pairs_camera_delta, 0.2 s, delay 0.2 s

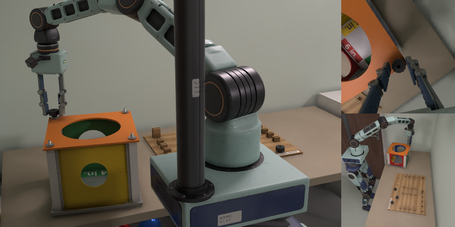R -368 -16 1425, 0 94 33, -99 -4 13, 40. Base. Camera 696, -2 -94 -33

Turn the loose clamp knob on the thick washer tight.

position x=+1 y=+0 z=+1 rotation rx=-0.6 ry=-47.8 rz=-17.0 grip=-40 | base forward=+0 left=+0 turn_left=+0.0
